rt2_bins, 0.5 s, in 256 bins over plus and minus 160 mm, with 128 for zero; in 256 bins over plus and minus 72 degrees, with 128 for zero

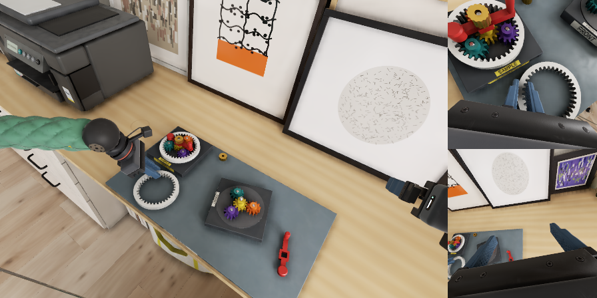R 663 -407 358, 70 25 -67, 28 -96 -6, 110. L 537 179 26, 42 -30 -86, -58 -81 0, 16. Camera 294 -309 685, 52 44 -73, 68 -74 3

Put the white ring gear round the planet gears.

0 128 128 128 128 128 128 0 129 127 144 128 128 128 235
